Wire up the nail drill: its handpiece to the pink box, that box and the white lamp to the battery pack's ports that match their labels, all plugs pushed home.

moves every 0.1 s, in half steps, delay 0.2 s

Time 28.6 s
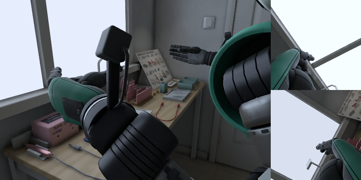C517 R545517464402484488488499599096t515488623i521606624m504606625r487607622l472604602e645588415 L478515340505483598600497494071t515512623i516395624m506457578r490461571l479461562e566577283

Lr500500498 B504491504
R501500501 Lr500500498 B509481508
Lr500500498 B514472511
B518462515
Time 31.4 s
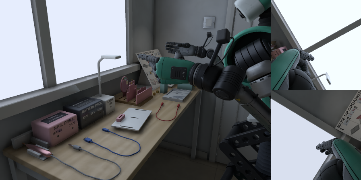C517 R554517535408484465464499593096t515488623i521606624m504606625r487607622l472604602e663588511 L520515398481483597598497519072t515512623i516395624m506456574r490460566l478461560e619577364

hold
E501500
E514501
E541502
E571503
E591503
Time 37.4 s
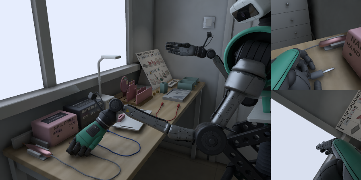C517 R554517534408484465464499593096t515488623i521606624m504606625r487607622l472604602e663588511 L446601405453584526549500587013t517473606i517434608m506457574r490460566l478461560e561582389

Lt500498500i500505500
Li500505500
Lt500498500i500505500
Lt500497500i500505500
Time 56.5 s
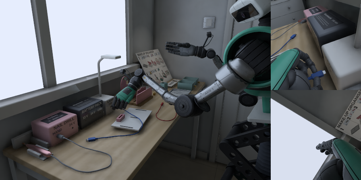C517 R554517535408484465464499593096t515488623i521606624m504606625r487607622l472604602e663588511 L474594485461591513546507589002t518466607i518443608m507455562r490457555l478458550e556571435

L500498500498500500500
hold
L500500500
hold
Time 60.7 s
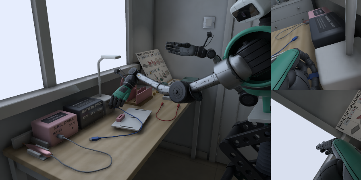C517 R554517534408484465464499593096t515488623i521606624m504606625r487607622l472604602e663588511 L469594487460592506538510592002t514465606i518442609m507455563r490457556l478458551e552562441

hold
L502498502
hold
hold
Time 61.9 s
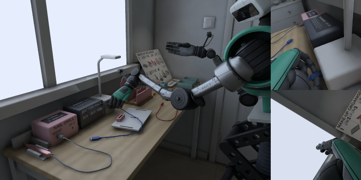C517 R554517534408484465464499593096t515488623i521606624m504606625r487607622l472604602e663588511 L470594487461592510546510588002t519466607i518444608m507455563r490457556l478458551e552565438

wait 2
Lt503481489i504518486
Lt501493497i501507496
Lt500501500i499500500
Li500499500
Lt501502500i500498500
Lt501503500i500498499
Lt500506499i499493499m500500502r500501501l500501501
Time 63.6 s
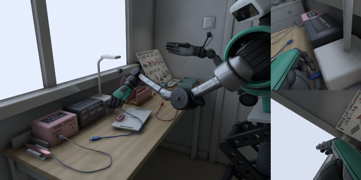C517 R554517535408484465464499593096t515488623i521606624m504606625r487607622l472604602e663588511 L470592487461592510546510588010t517471607i518435608m507457573r490459564l478460557e552566437

L526458455503488514500t500505500i500495500l501500501
L513474443506482524500
L502490438507478530500
L498494438507476532500l500501501
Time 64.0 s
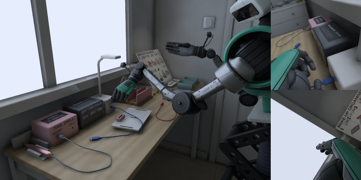C517 R554517534408484464464499593096t515488623i521606624m504606625r487607622l472604602e663588511 L476583480455589510541511591015t517474607i517432608m507456574r490459566l478460558e554572431

L496496436507474530500
L494496434507474528500e504520459
L492494430506472526500e501516462
L489492425508470523500e501512466
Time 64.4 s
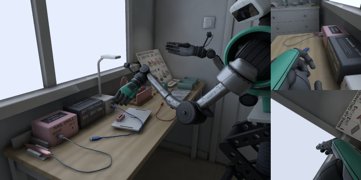C517 R554517534408484464464499593096t515488623i521606624m504606625r487607622l472604602e663588511 L475581467437577505523512597017t517475607i517430608m507456574r490459566l478461560e557577422

L486490417510466517500e499508472
L482490411511464511500
L482500411510466501500e503504494
L482510415509470491500e506504501
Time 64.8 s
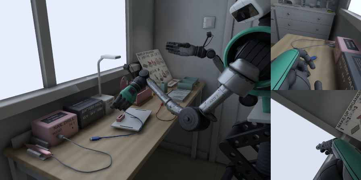C517 R554517534408484465464499593096t515488623i521606624m504606625r487607622l472604602e663588511 L472579451426567495500508600017t517475607i517430608m507456574r490459566l478461560e556579416

L487524425511476483500
L490532433510480479500
L491538441508486477500
L491540449508490475500
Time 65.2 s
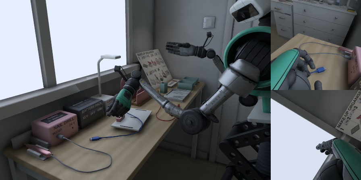C517 R554517535408484465464499593096t515488623i521606624m504606625r487607622l472604602e663588511 L469582434433573486481501598017t517475607i517430608m507456574r490459566l478461560e557579416

L494532460506492479500
L498522474505494486500
L499510486
hold
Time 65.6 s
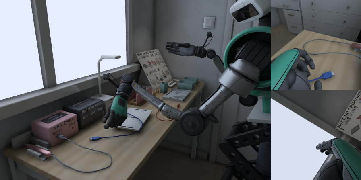C517 R554517534408484465464499593096t515488623i521606624m504606625r487607622l472604602e663588511 L468590425445583486475500597017t517475607i517430608m507456574r490459566l478461560e556579414

hold
hold
L490510497501500494500
L477522494503500490500
L469530491503500486500
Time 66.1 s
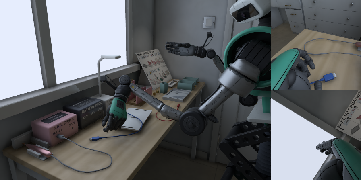C517 R554517534408484465464499593096t515488623i521606624m504606625r487607622l472604602e663588511 L468591424447584486474500597017t517475607i517430608m507456574r490459566l478461560e555579414

L469532491503502486500e486482521
L477528492501502490500
L486526497
L492522497500500498500
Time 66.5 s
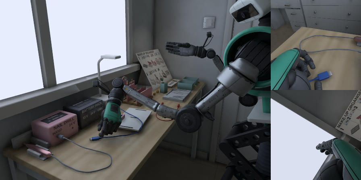C517 R554517534408484465464499593096t515488623i521606624m504606625r487607622l472604602e663588511 L462597422455589488475500597017t517475607i517430608m507456574r490459566l478461560e552575418

L494518497
L498510498
hold
L500500500
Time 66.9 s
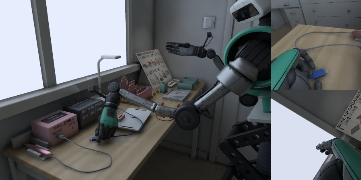C517 R554517534408484465464499593096t515488623i521606624m504606625r487607622l472604602e663588511 L460602421457590488475501597017t517475607i517430608m507456574r490459566l478461560e551574418

Lt500497500i500503500
Lt500495500i500505500
Li500505500
Li500505500
Li501505500
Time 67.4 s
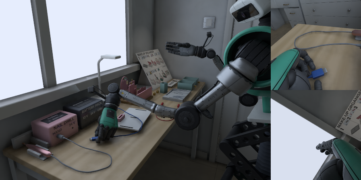C517 R554517534408484465464499593096t515488623i521606624m504606625r487607622l472604602e663588511 L460602422457589488475501597012t518472607i517434608m507456574r490459566l478461560e551574418

Lt500499500i501505500
Lt500498500i501505500
Lt500497500i500505500
Lt500500499i500501499
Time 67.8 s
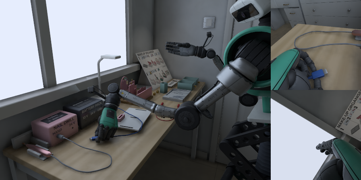C517 R554517534408484465464499593096t515488623i521606624m504606625r487607622l472604602e663588511 L460602421457589488475501597007t518470607i518439608m507456574r490459566l478461560e551574418

Lt500497498i500503498m500500499r500500499l501500499
Lt500494497i501506496m500500497r500500497l501500497
hold
Lt500498499i501504498m500500497r500500497l501500497
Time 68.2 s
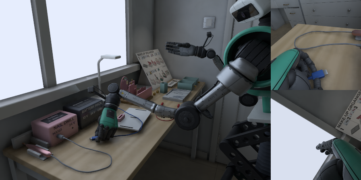C517 R554517534408484465464499593096t515488623i521606624m504606625r487607622l472604602e663588511 L460602421457589488475501597005t518469606i518441608m507456573r490459565l479461559e551575418

Lt500499499i501503498m500500497r500500497l501500497
Lm500500497
Lm500500497r500500497l500499498
Lm500500497r500499498
hold
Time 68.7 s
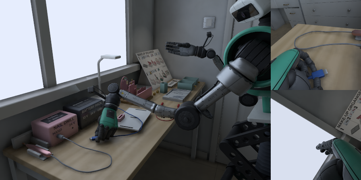C517 R554517534408484465464499593096t515488623i521606624m504606625r487607622l472604602e663588511 L460602421457589488475501597005t518468606i519440608m507456568r490460560l479461554e551575418

L500488500500500502500t500496498i501506497l500499499
L502470500500502502500t501492496i502510495r499499499
L504452502499506508500t501490495i502511494m500499498r499499498l500499499
L508442501497512516500t501489495i502513494l500499498
L516438503498520522500m500499498r500499498
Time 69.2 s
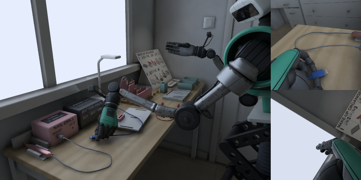C517 R554517534408484465464499593096t515488623i521606624m504606625r487607622l472604602e663588511 L460598422456589489476500597004t518468606i519440608m507456566r490458559l479459553e552575417

L527434506496526524500t501488494i502514492
L543434514498530520500t501485492i501516490
L562436522499532512500t501482490i500518488m500500499r500499499
L566446540501536506500t503480488i497519486
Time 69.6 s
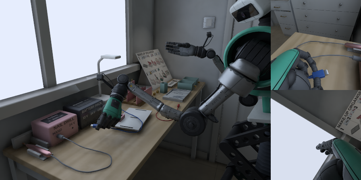C517 R554517534408484464464499593096t515488623i521606624m504606625r487607622l472604602e663588511 L464585423442581494490500599005t518468607i524441609m507455563r490457557l478459551e559581411

L554462563500536502500t504478486i501522484e523514488
L532482585500536500500t505476484i504524481
L511496599500536500500
L497512603500536498500t503477485i505522483
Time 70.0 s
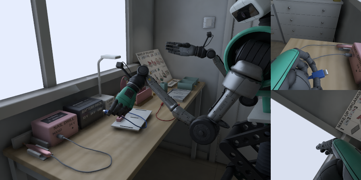C517 R554517534408484465464499593096t515488623i521606624m504606625r487607622l472604602e663588511 L476575433438578509514500599005t518468607i519441609m507455563r490457556l478459551e564584408

L491526599500534498500t502481488i504519487r500500499l500499499
L485540582500530496500t502479486i505521485
L475550558497522490500t502477484i506523483
L467552539492514483500t502476483i506524482
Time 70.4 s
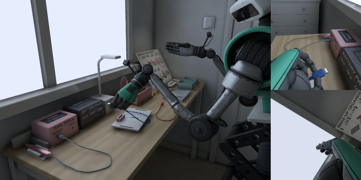C517 R554517534408484465464499593096t515488623i521606624m504606625r487607622l472604602e663588511 L475578453443579523537500593004t519468607i518441608m507455563r490457556l478458551e564584414

L462548528490508479500e466476525
L466540521492504481500l500501501
L471528513493502485500
L483518508495502490500
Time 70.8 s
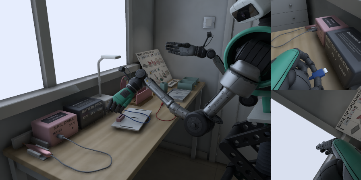C517 R554517534408484465464499593096t515488623i521606624m504606625r487607622l472604602e663588511 L469589461455586523545500589004t520467607i518441608m507455563r490457555l478458550e559580419

L492506503
Lt501480487i505521485l501499500
Lt500484490i504517488m500499498r500499499l500499499
Lt499489493i503513492
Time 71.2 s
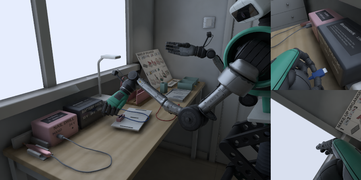C517 R554517534408484465464499593096t515488623i521606624m504606625r487607622l472604602e663588511 L466592463460589521546500589004t520467607i518441608m507455563r490457555l478459551e557578421

Lt499490494m500500499
Lm500500501l501500500
hold
Lt501489494m500500501r500501501
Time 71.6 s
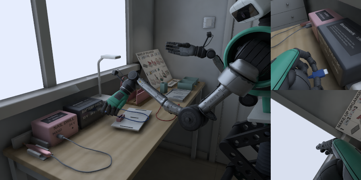C517 R554517534408484465464499593096t515488623i521606624m504606625r487607622l472604602e663588511 L466592463460589521546500589004t518467607i523441609m507454561r490456555l477458550e557578421

hold
hold
hold
hold
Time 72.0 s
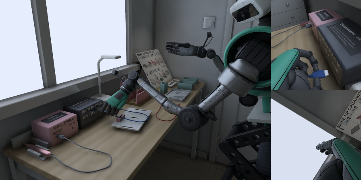C517 R554517534408484465464499593096t515488623i521606624m504606625r487607622l472604602e663588511 L466592463460589521546500589004t517467607i523441608m507455562r490457555l478458550e557578421

hold
Lt503489494l500501501
hold
hold
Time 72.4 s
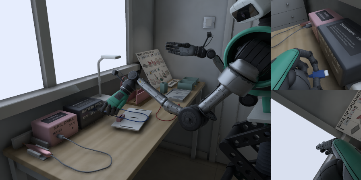C517 R554517534408484465464499593096t515488623i521606624m504606625r487607622l472604602e663588511 L466592463460589521546500589004t517467607i523442608m507455562r490457555l478458550e557578421

L500500500
L498502502502494496500
L497504506501488494500
L493504509501480490500
